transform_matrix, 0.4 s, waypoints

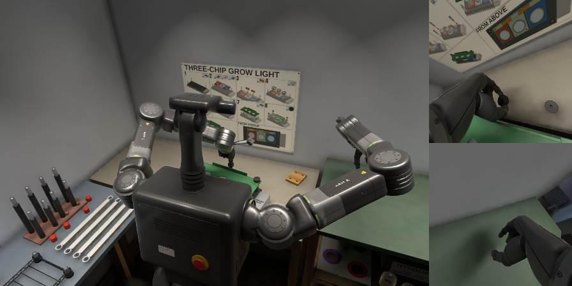R 596 -453 153, 0 0 -100, 48 -88 0, 20, tips 15 22 124, 15 72 126, 6 43 74, -10 40 66, -21 39 60. L 539 90 83, 0 0 -100, -93 -37 0, 12, tips 15 -27 124, 15 -65 126, 7 -44 63, -10 -41 57, -22 -41 52. Base. Camera -460 -323 896, 76 37 -54, 39 -92 -7
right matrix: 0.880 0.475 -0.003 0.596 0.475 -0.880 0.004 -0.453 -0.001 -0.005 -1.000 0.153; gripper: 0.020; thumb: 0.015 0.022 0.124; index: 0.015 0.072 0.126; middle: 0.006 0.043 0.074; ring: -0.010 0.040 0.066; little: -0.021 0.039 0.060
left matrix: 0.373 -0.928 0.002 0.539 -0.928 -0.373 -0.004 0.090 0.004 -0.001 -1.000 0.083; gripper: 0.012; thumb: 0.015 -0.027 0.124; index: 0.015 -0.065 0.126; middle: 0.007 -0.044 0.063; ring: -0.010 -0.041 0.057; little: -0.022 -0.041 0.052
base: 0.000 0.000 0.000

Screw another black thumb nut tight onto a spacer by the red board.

right matrix: 0.880 0.475 -0.004 0.596 0.475 -0.880 0.003 -0.453 -0.002 -0.005 -1.000 0.152; thumb: 0.014 0.022 0.124; index: 0.015 0.071 0.126; ring: -0.010 0.040 0.065
left matrix: 0.591 -0.807 0.002 0.520 -0.807 -0.591 -0.001 0.160 0.002 -0.001 -1.000 0.147; gripper: 0.000; thumb: 0.016 -0.039 0.121; index: 0.016 -0.054 0.123; middle: 0.007 -0.045 0.063; ring: -0.011 -0.042 0.057; little: -0.021 -0.042 0.052
